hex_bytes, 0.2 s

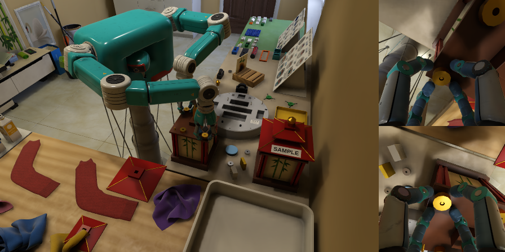R 45 677 712, 0 100 0, -66 0 75, 36, tips 0 -25 123, 25 0 123, 0 24 123, -25 0 123. L -29 678 879, 0 100 0, 82 0 -57, 35, tips 0 25 123, 25 0 123, 0 -24 123, -25 0 123. Base. Camera 872, -2 66 75, 100 2 0

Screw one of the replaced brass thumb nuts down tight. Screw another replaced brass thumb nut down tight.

80080780680D80927CB868008008008008008008008008008008008007F98037FF7F67ED27CB7E800800800800800800800800800800800800800800800
